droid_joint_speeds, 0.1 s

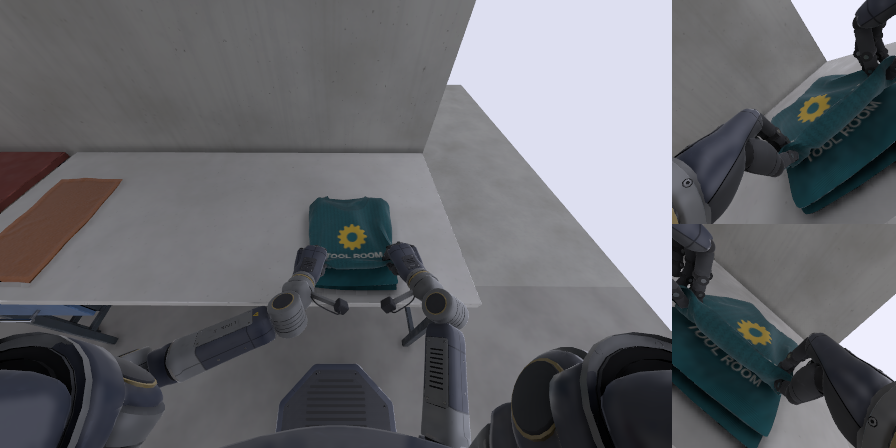R joints 34 -23 -22 116 33 -42 -47, 438 -154 891, 44 12 -89, 86 23 46, 2, tips 14 35 124, 22 51 126, 8 53 127, -13 48 122, -28 88 110. L joints 67 32 -129 113 -35 -59 73, 432 42 891, 45 -9 -89, -87 18 -46, 2, tips 23 -37 124, 21 -55 127, 5 -51 127, -13 -47 122, -27 -49 110. Torso joints 628. Base. Head 0 52. Camera 108 0 1483, 62 0 -78, 0 -100 0

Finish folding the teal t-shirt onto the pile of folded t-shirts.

[-0.59, -0.20, 0.61, -0.06, 0.65, 0.29, -0.51, 1.00, 0.000, 0.000, 0.000, 0.000, 0.000, 0.000, 0.000, 0.000, 0.000, 0.000, 0.000, 0.000, 0.000, 0.000, 0.000, 0.16, 0.05, -0.45, -0.06, -0.38, -0.04, 0.40, 1.00, 0.000, 0.000, 0.000, 0.000, 0.000, 0.000, 0.000, 0.000, 0.000, 0.000, 0.000, 0.000, 0.000, 0.000, 0.000, -0.005, 0.000, 0.000, 0.00, 0.00, 0.00]
